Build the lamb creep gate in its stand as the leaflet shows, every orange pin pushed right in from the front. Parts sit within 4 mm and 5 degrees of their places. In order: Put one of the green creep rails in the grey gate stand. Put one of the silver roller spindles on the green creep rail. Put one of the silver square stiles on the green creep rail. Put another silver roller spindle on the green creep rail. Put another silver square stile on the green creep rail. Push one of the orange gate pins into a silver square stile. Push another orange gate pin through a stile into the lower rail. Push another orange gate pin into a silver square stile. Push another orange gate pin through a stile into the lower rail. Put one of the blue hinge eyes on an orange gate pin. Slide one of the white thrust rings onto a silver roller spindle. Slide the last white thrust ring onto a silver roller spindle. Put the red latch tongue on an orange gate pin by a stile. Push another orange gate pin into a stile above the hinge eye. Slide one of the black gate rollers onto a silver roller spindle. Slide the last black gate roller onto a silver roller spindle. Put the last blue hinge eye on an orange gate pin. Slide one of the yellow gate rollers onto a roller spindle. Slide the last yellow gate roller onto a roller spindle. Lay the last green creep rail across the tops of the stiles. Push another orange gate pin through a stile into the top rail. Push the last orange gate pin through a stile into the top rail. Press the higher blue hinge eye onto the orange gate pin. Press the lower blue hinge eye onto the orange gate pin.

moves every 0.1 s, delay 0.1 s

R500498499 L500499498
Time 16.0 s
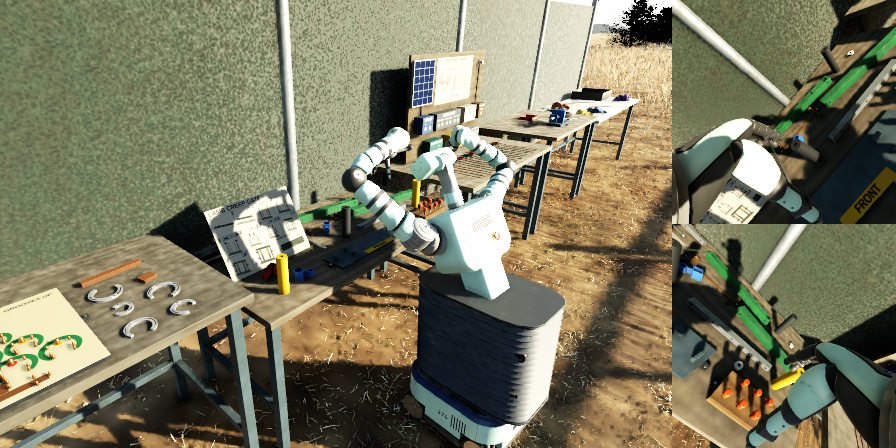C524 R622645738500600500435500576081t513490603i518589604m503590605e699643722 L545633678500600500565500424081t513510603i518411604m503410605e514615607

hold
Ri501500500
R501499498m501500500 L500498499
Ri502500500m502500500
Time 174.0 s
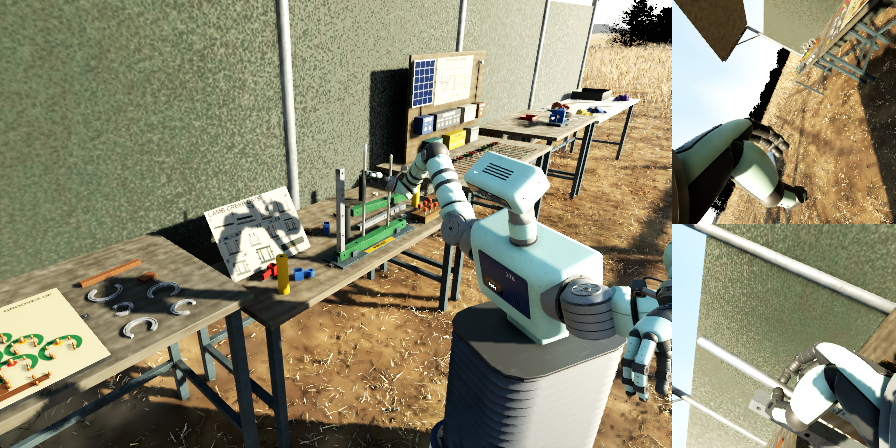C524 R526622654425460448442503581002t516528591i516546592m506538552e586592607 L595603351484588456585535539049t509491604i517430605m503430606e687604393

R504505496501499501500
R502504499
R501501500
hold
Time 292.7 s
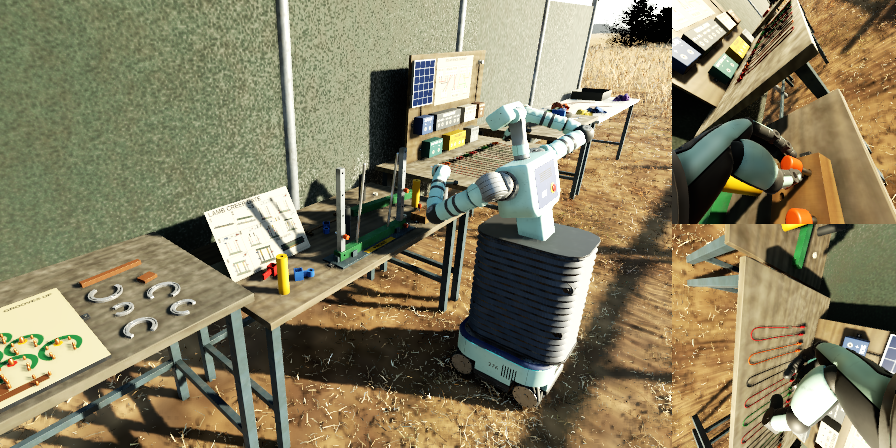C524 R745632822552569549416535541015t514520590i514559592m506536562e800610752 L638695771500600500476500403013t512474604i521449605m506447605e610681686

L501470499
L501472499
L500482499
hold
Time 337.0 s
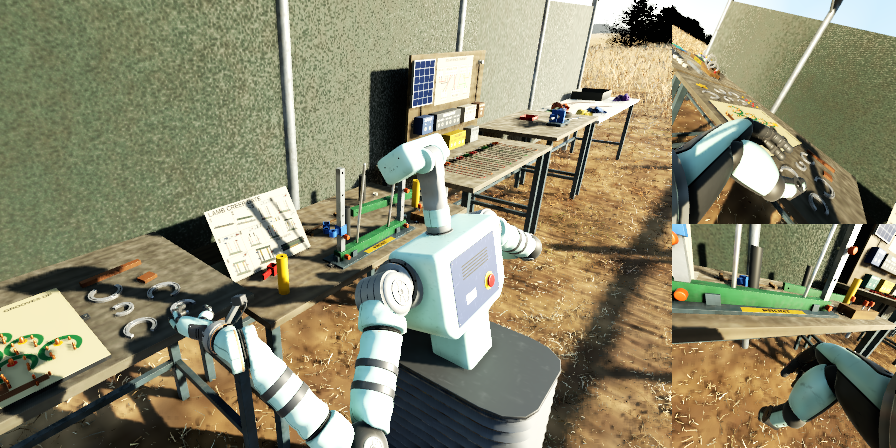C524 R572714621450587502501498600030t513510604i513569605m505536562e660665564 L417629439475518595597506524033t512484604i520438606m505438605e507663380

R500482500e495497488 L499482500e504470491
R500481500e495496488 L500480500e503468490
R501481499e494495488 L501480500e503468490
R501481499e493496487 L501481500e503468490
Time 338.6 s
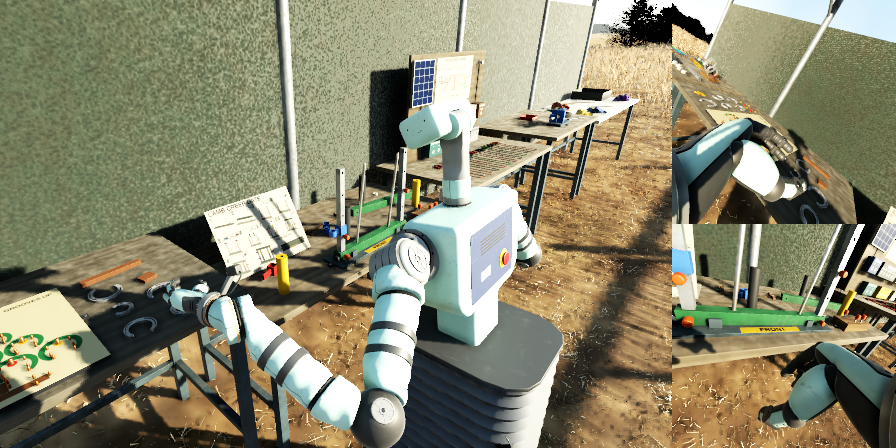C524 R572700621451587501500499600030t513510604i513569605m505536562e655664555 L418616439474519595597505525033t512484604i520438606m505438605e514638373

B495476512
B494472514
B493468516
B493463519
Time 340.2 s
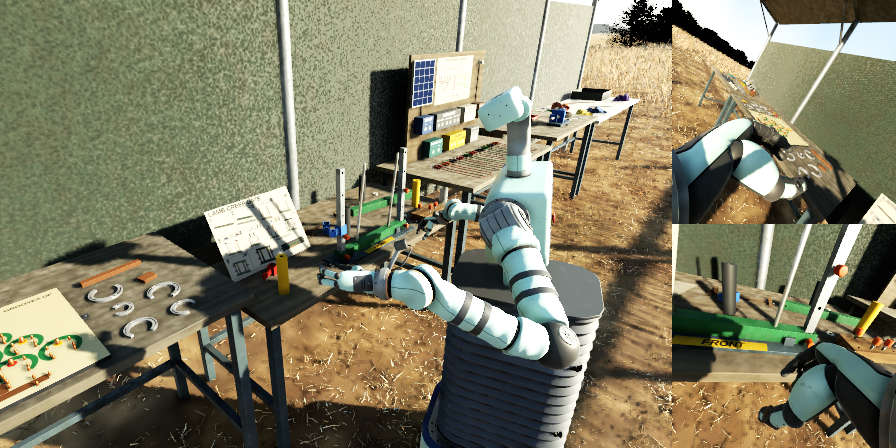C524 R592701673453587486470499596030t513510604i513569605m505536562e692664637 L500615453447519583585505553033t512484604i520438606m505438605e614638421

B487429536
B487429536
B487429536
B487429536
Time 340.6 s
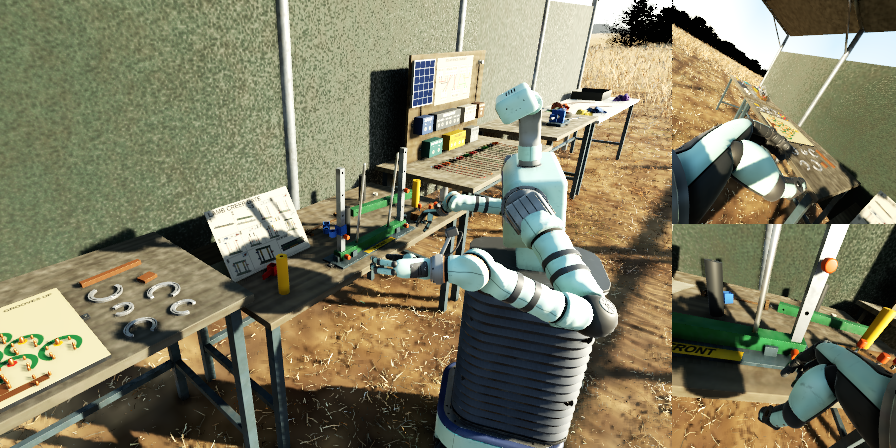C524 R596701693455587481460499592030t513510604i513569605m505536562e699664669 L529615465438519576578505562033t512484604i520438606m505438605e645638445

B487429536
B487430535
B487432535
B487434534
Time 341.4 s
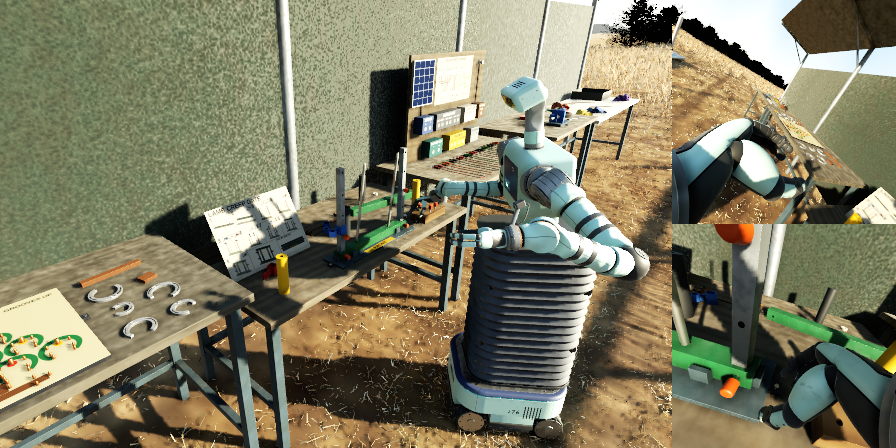C524 R596701732460587472441499581030t513510604i513569605m505536562e701664730 L579615494423519561563505577033t512484604i520438606m505438605e696638499

B489447527
B490450525
B491454524
B492458522
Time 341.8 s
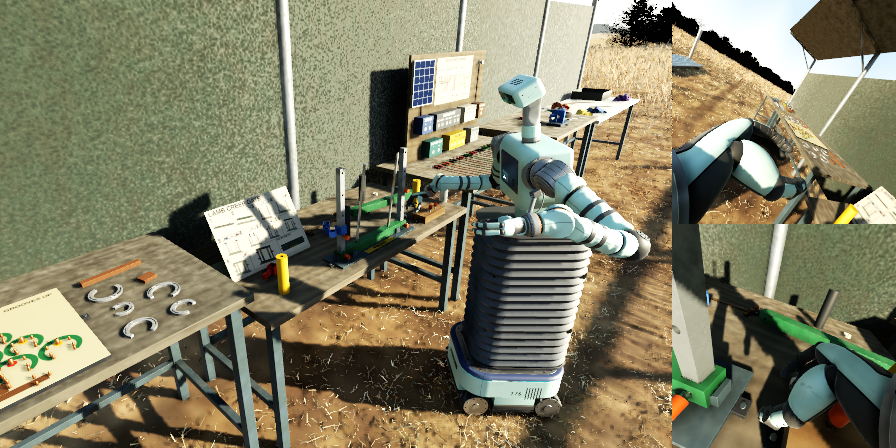C524 R593701747462587468435499576030t513510604i513569605m505536562e699664753 L596615509419519555557505582033t512484604i520438606m505438605e713638522

B493462519
B493466517
B494471515
B495475513
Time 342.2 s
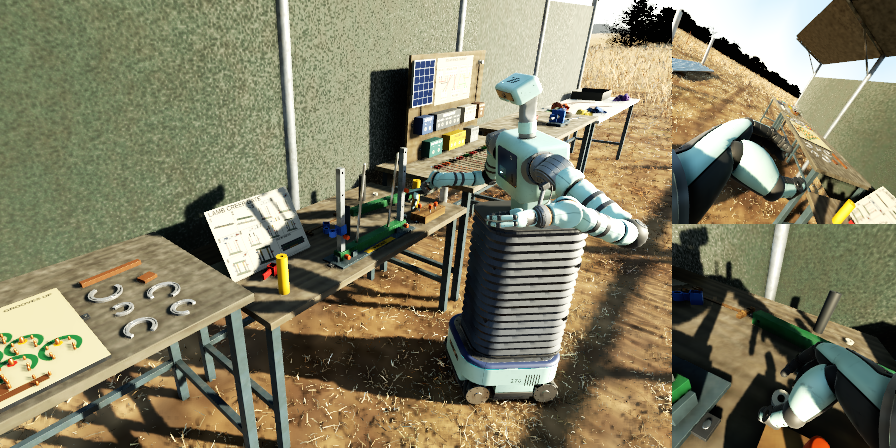C524 R591701757464587466430499572030t513510604i513569605m505536562e696664768 L608615520415519550552505585033t512484604i520438606m505438605e722638539

B496480510
B497485508
B498490505
B498495503
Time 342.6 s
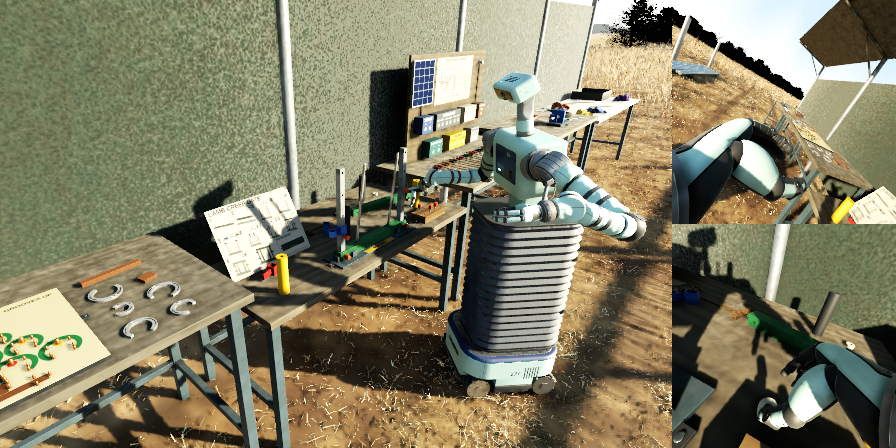C524 R589701763465587465428499570030t513510604i513569605m505536562e695664775 L613615526414519547549505587033t512484604i520438606m505438605e727638547

hold
hold
hold
hold
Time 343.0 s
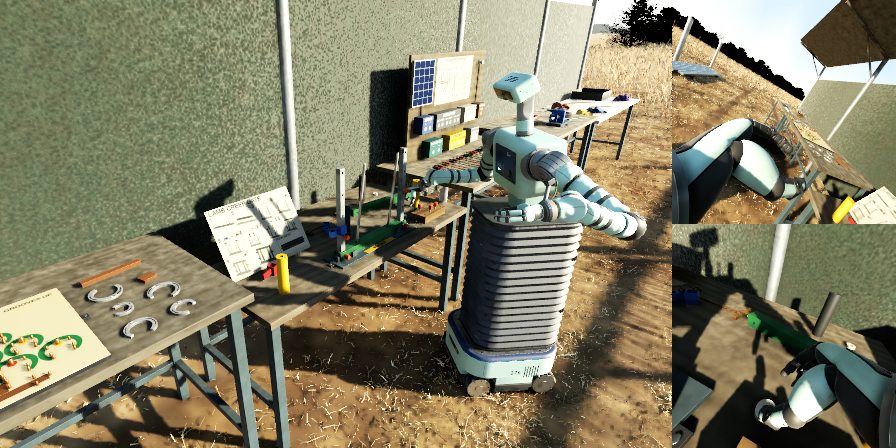C524 R589700762465587465428499569030t513510604i513569605m505536562e695664776 L614615526414519547549505587033t512484604i520438606m505438605e727638547

hold
hold
hold
hold
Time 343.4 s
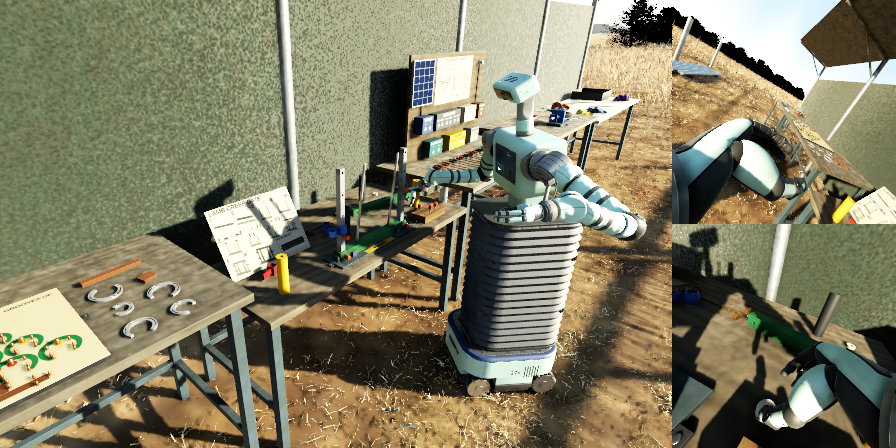C524 R589701763465587465428499570030t513510604i513569605m505536562e695664776 L614615526414519547549505587033t512484604i520438606m505438605e727638547

R500505502497500502500
R499510504495500504500
R500507503496500503500
hold
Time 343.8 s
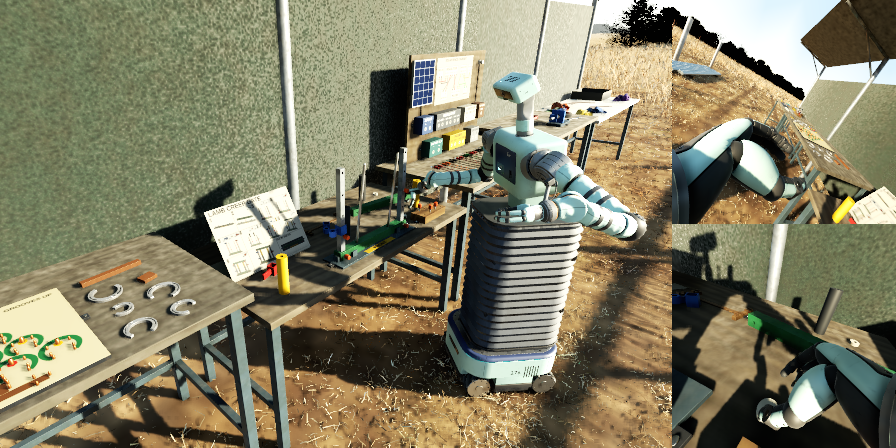C524 R589704763462584461428500570030t513510604i513569605m505536562e696664775 L614615526414519547549505587033t512484604i520438606m505438605e727638547

hold
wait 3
R499499499
hold
hold
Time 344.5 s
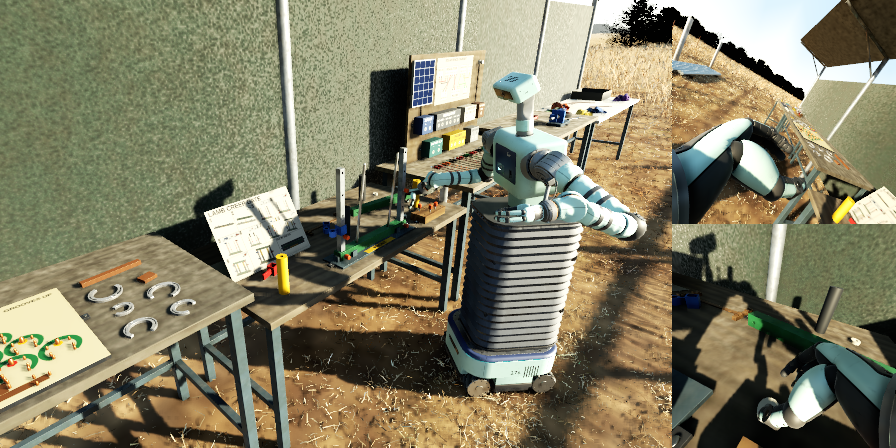C524 R589704763462584461428500570030t513510604i513569605m505536562e696665775 L614615526414519547549505587033t512484604i520438606m505438605e727638547

hold
R500510501
R500521501501499500500
R500523500
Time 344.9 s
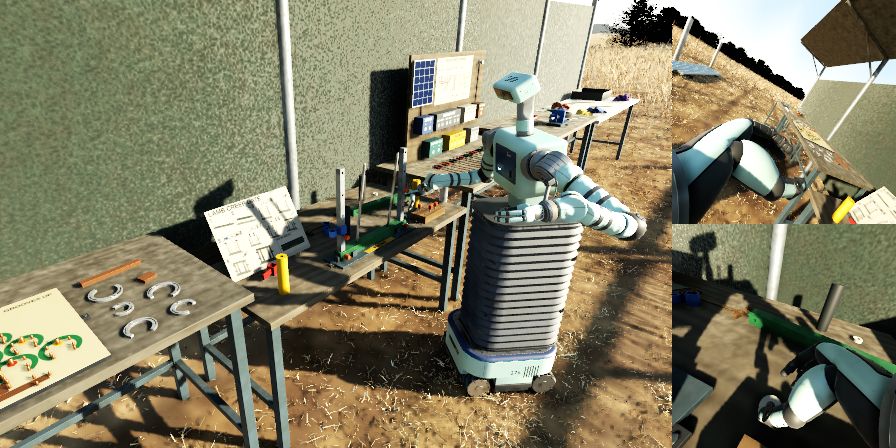C524 R588709763462584461428500569030t513510604i513569605m505536562e695666773 L614615526414519547549505587033t512484604i520438606m505438605e727638547

R500520499500500500500
R499514499
R499509499
hold
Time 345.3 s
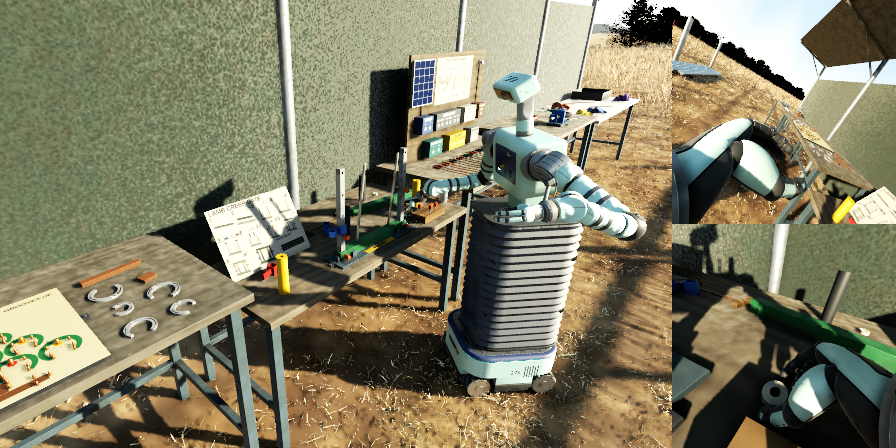C524 R588716762462584461428500569030t513510604i513569605m505536562e694668770 L614615526414519547549505587033t512484604i520438606m505438605e727638547

R501500501
hold
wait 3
Rt500506500i500495500
hold
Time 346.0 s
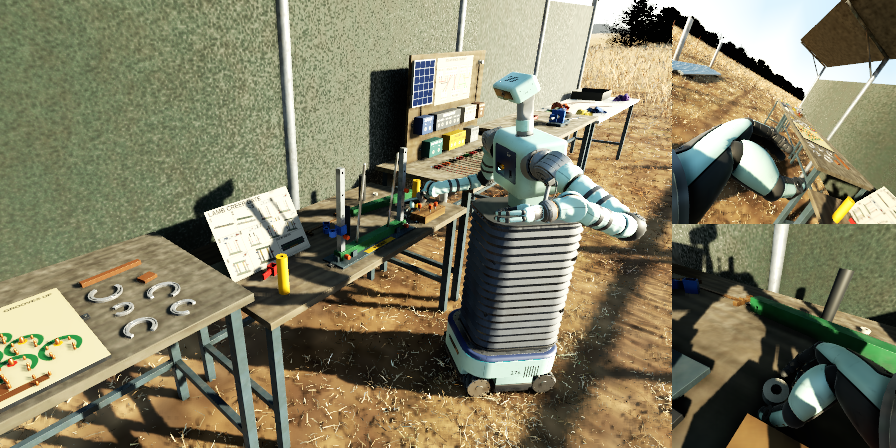C524 R588716763462584461428500569028t513511604i513568605m505536562e694668770 L614615526414519547549505587033t512484604i520438606m505438605e727638547

Ri500495500
Rt499504500i500495500
Rt499504500i500494500
Rt499504500i500494500
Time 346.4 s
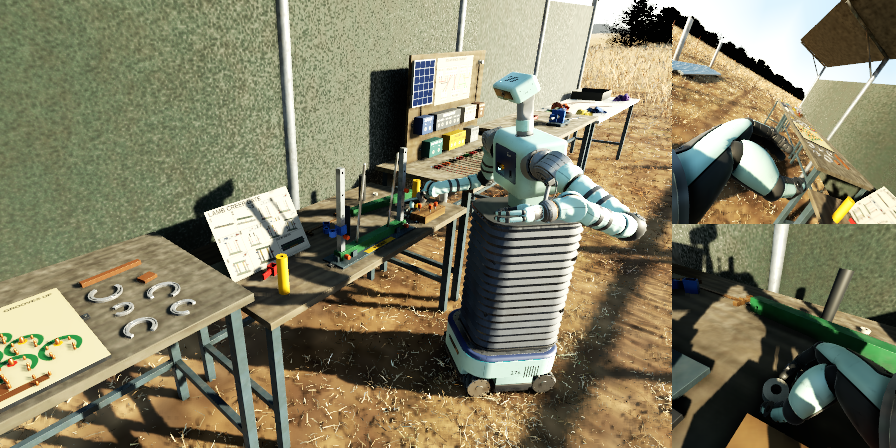C524 R588716763462584461428500569020t513516605i513561606m505536562e695668770 L614615526414519547549505587033t512484604i520438606m505438605e727638547

Rt499504500i500494500
Rt499501500i500498500
Rt500505499i501495499m500500499
Rt500510498i501491497m500500497
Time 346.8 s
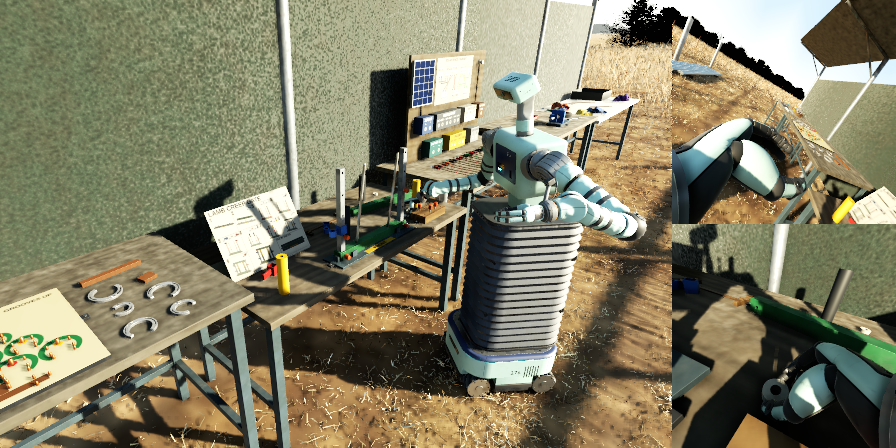C524 R588716763462584461428500569017t513517605i513558606m505536562e694668770 L614615526414519547549505587033t512484604i520438606m505438605e727638547

hold
Rt500508498i501493498m500500497
R500498500t500506499i501496499m500500497
R500496500t500505499
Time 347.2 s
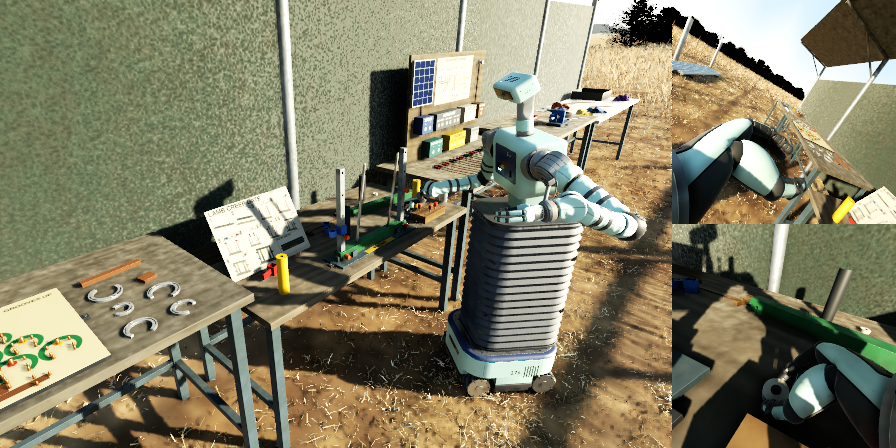C524 R588716762463584461428500569016t513518604i513558605m505536558e694668770 L614615526414519547549505587033t512484604i520438606m505438605e727638547

R500488500i500495499
R501478501
R501470501
R500467500
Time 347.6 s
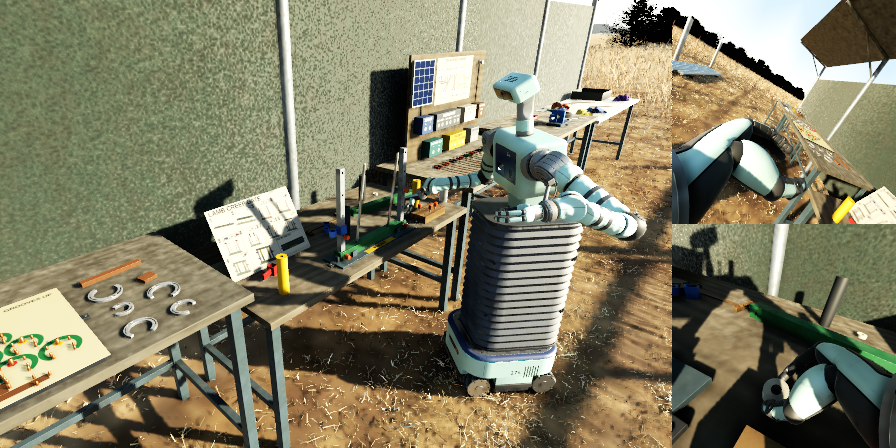C524 R588708763462584461428500569017t513518604i513558605m505536557e695666773 L614615526414519547549505587033t512484604i520438606m505438605e727638547

R500474500
R500488500e499494507
Re499497504
R501499500
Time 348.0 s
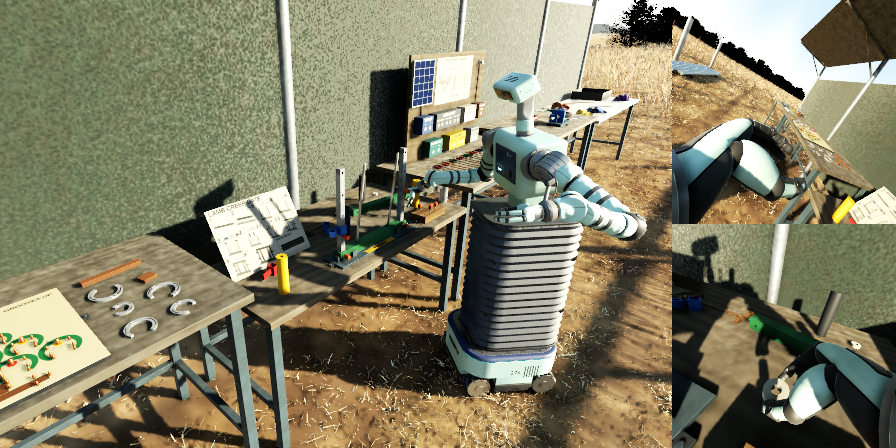C524 R588701763462584461428500569017t513518604i513558605m505536557e695664776 L614615526414519547549505587033t512484604i520438606m505438605e727638547

hold
R499493500
R495483500
R491471499500501500500
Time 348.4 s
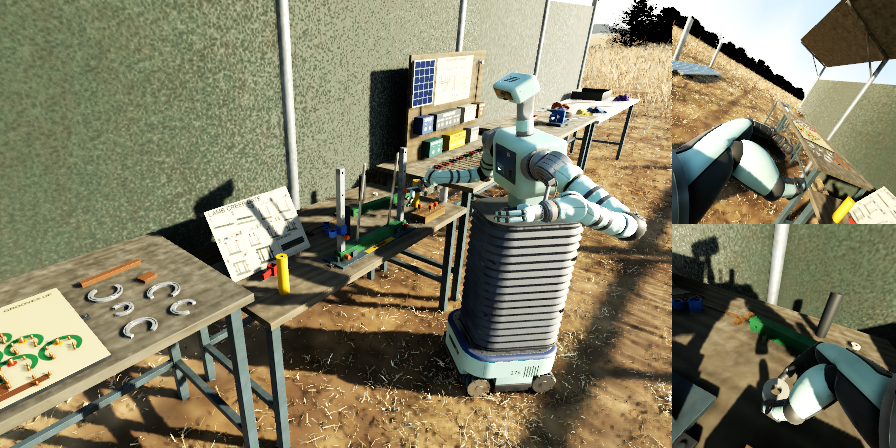C524 R587698762462584461428500569017t513518604i513558605m505536557e694663777 L614615526414519547549505587033t512484604i520438606m505438605e727638547

R487460497499502500500
R485454496499502500500
R485451495
R485452493500502501500
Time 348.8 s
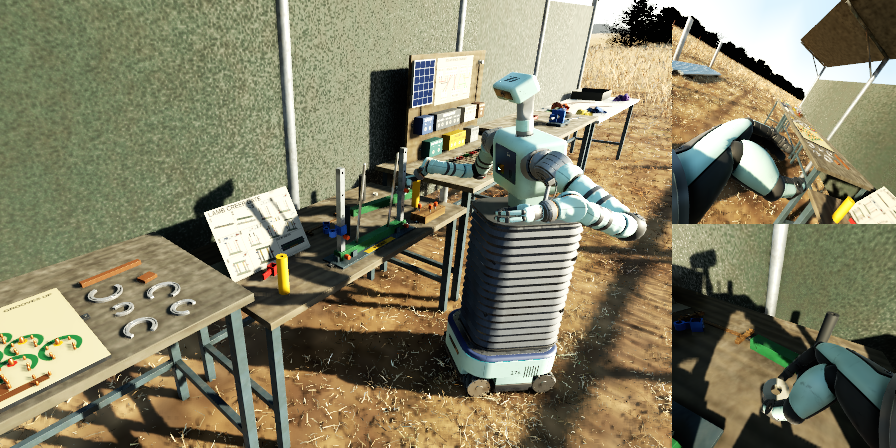C524 R580679761461584461429500571017t513518604i513558605m505536557e684660781 L614615526414519547549505587033t512484604i520438606m505438605e727638547

R484452491
R484452490499502500500t500506499i501494499
R484453489499502500500
R483454487499502501500i501493499m500501499
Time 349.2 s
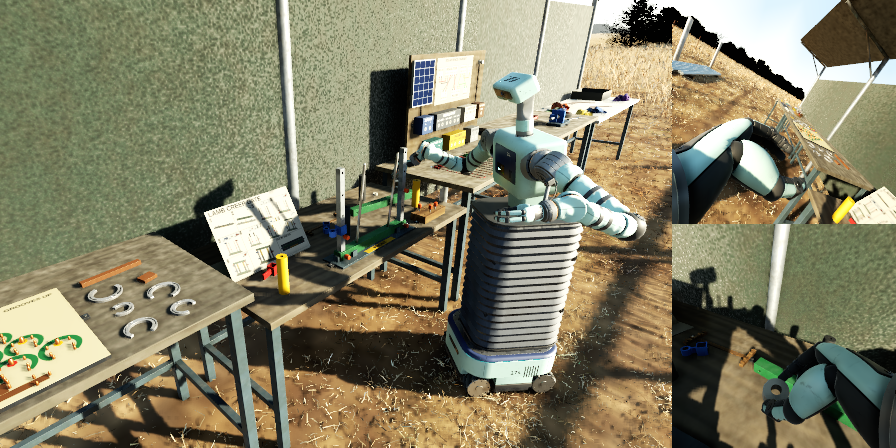C524 R573658756460583462432500573016t513518604i513558605m505536557e667655785 L614615526414519547549505587033t512484604i520438606m505438605e727638547

R483454486500502501500t501508499i501492499
R483455484500502500500t501509498i501491498m500501498
R482456483499502500500t501510498m500500498
R481457481499502501500t501511498i501490497m500500498
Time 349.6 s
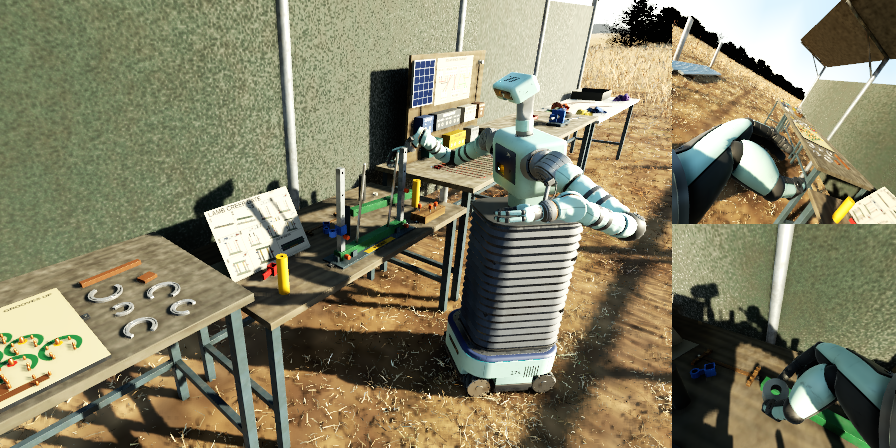C524 R564639749458583463435501576016t513519604i513558605m505537555e648643785 L614615526414519547549505587033t512484604i520438606m505438605e727638547

R481458479499503501500m500500498
R483463481t501510498i501490498
R486472485499501501500
R492482491499501501500
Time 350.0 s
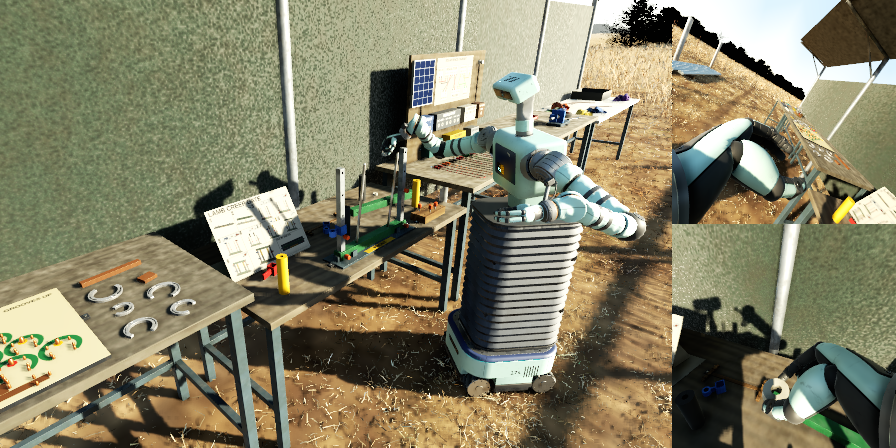C524 R556623741456582464437501578016t513519604i513558605m505537553e633631781 L614615526414519547549505587033t512484604i520438606m505438605e727638547

R497492497
Rt501509498i501491498
Rt501506499i501494499
Rt501505499i501495499m500500502
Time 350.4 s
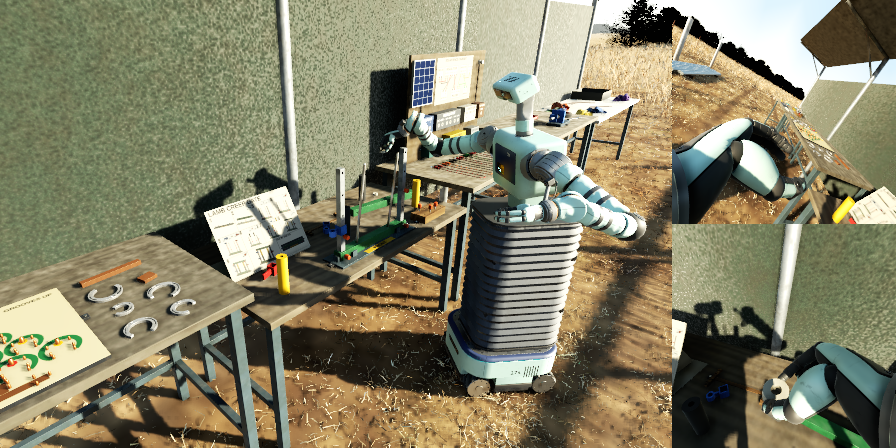C524 R555622740456582464438501578017t513519604i512558606m505537553e631630781 L614615526414519547549505587033t512484604i520438606m505438605e727638547

Rt500505499
Rm500500503
R502499501
hold
hold
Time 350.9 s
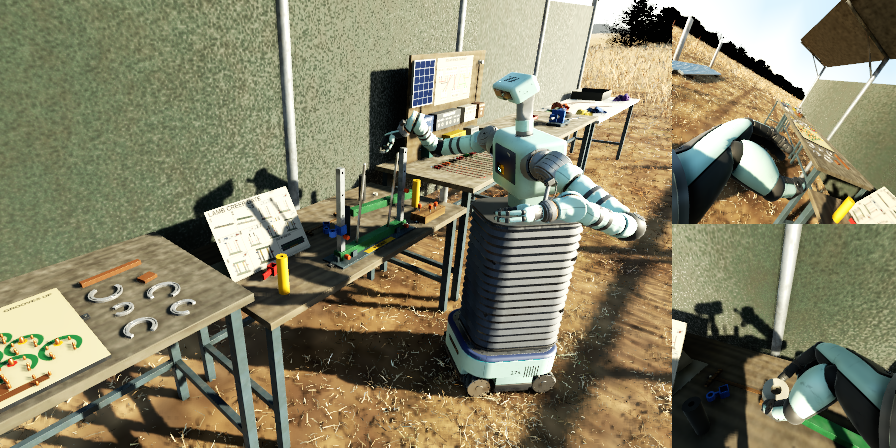C524 R555622740456582464438501578017t513518604i513558606m505537556e631630781 L614615526414519547549505587033t512484604i520438606m505438605e727638547

hold
B501503500
B503512500
B507525501
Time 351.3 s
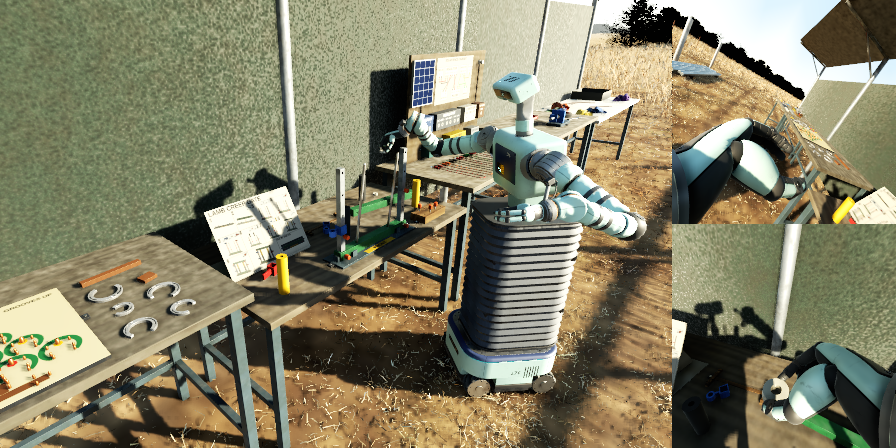C524 R555622740456582463438501578017t513518604i513558606m505537556e631630778 L614614525414519547549506587033t512484604i520438606m505438605e727638545

B510537501
R500497491 B513546501
B514553501
B515557501
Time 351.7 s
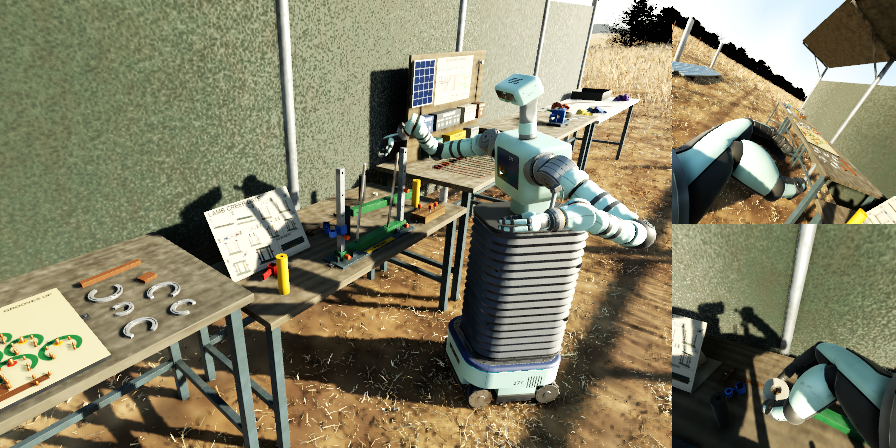C524 R550622717456582464437501578017t513518604i513558606m505537556e626630758 L609616503414519547548505587033t512484604i520438606m505438605e723638525

B516558501
B515555502
B513549502
B511540501
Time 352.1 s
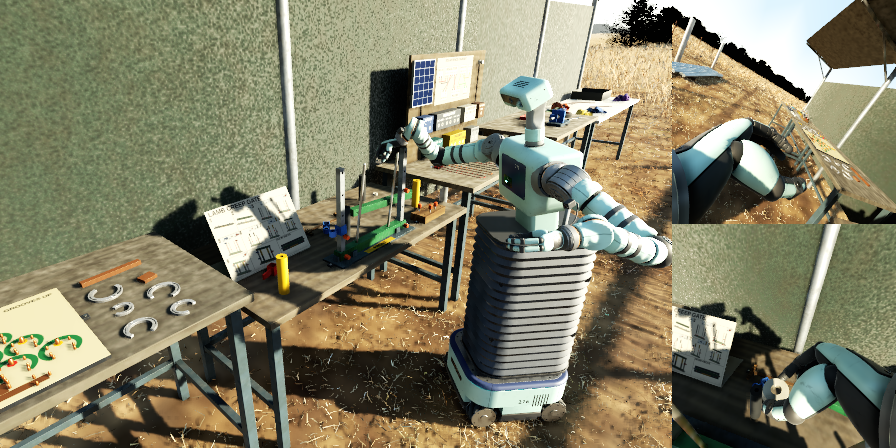C524 R545622691456582464437501578017t513518604i513558606m505537556e621630733 L605616477414519546548505588033t512484604i520438606m505438605e719638501

R502499504500500500500 B508529500
B505517500
hold
hold
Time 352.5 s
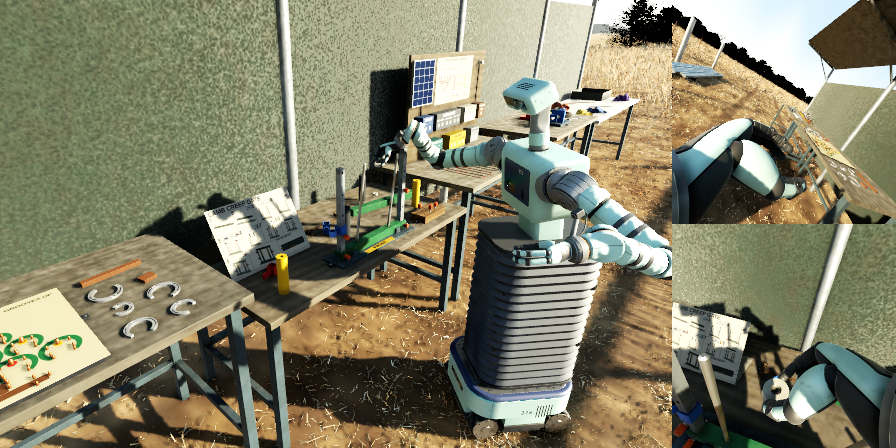C524 R543622683456582464437500578017t513518604i513558606m505537556e619630725 L603616469414519546548505588033t512484604i520438606m505438605e717638492

hold
hold
R500498497
hold
